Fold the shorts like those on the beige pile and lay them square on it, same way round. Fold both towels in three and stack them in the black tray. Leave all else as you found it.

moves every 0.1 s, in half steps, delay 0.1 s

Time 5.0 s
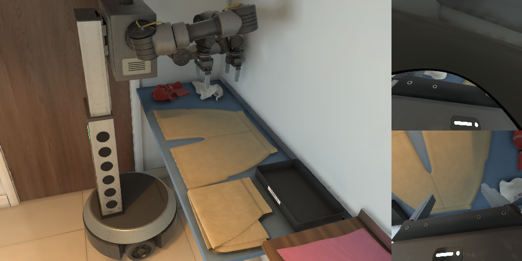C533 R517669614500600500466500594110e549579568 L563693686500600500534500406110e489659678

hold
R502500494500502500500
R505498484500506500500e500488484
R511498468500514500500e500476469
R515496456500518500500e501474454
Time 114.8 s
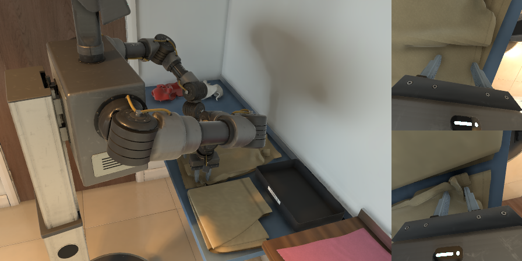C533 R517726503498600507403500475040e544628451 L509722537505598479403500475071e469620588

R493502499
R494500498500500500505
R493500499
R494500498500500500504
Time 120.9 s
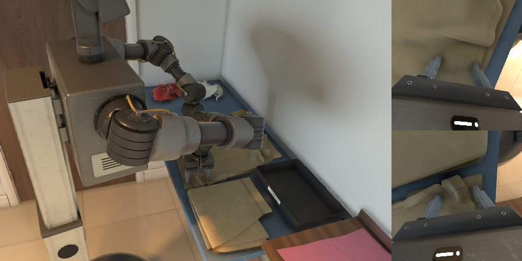C533 R512726502499600507403501475073e543629452 L508726540506598479403500475070e467622589

R500506500 L495506519
L495506519
R498504499 L495508519
L495508519
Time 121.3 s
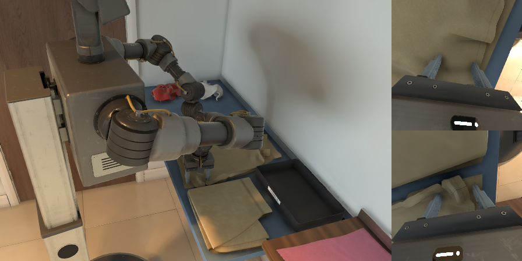C533 R512726502499600507403501475073e542629452 L507726543506598479403500475070e465622590

L494506521
R500506500 L492508519
L492508519
L492506519
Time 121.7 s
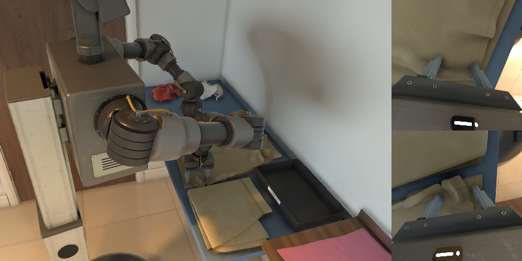C533 R512726502499600507403501475073e542629452 L507726546506598479403500475070e464622592

L494508521
L494508521
L495508519
L495508516
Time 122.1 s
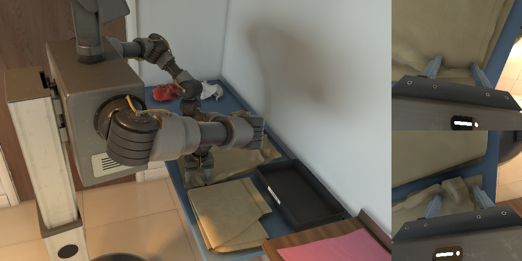C533 R512726502499600507403501475073e542629452 L506726549506598479403500475070e462621593

hold
hold
hold
L499500504
L497500507
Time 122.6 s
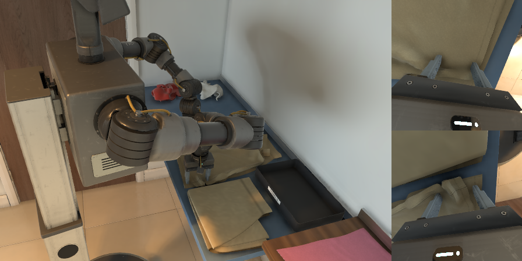C533 R512726502499600507403501475073e542629452 L505726550506598479403500476070e461621593

L496498512503500503500
R500504497 L494496513
L495494516
L494498521
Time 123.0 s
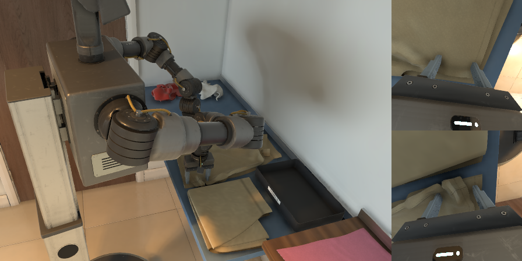C533 R512726502499600507403501475073e542629452 L505725552505598480403500476070e461620594

L494500523
L493500525
L494498523
L494500523
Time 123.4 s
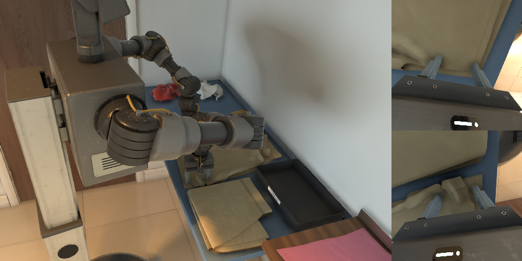C533 R512726502499600507403501475073e543629452 L503725556504598480403499476070e458620596

L494500523
L494500523
L495500522
L496500517
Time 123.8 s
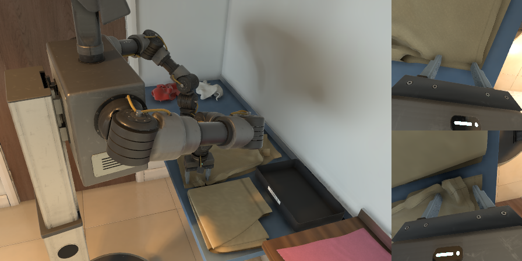C533 R512726502499600507403501475073e543629452 L502725561505598480403499476070e456619597

L497500513
L498500512
hold
hold
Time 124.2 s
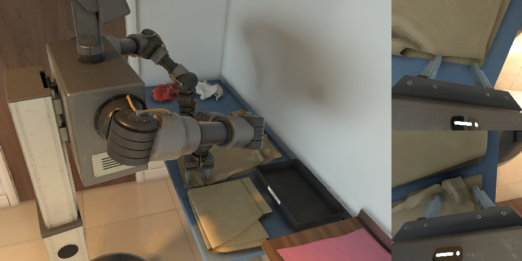C533 R512726502499600507403501475073e543629452 L501725564504598480403499476070e454619598

hold
R501496498 L502492501503500500500
R503484497 L503484503504500501500
R504468498500502503500 L507472503504500501500
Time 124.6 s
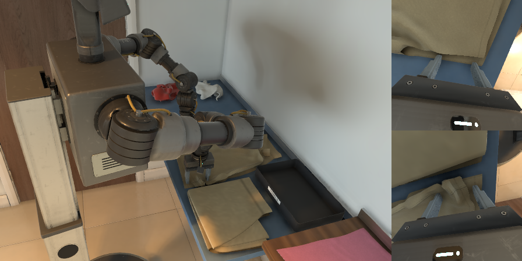C533 R512726502499600507403501475073e543629452 L501724564505598481403500476070e454618598

R509456502 L512464504507500501500
R521450506499500502500 L522456508509500502500e521462494
R532448511 L534452512510500503500
R546452517497500500500 L547454512510500503500
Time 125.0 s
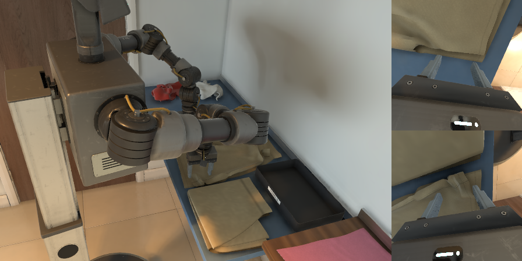C533 R515717502498600506403500476073e545624451 L504716566504599486403500475070e456613598

R553462520 L551462510510500503500
R558472524497500500500 L553470507509500502500
R559478525496500499500 L555476509509500502500
R561486526 L558484508509500502500
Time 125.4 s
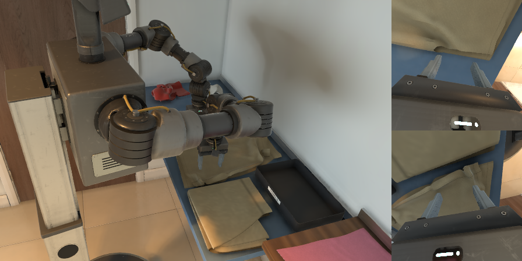C533 R526710506498600505403499476073e547617451 L515709568502600492403500475070e464607594

R564494526497500497497 L557492505509500502500
R565504525496500499500 L558502501507500501500
R564508523e482494529 L558508498506500502500
R556512520498500499500 L551514498504500501500
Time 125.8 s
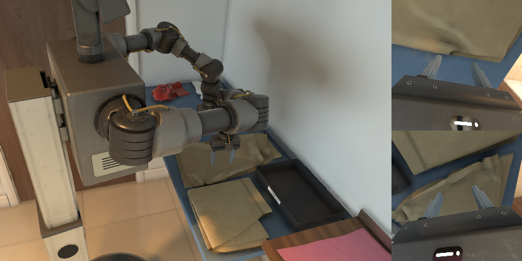C533 R538709512498600502403498476070e544615455 L526708569501600497403500475070e474607586

R547512518497500497500 L545514495504500501500
R536512513 L532512495
R524510512 L524510496503500500500
R513508506
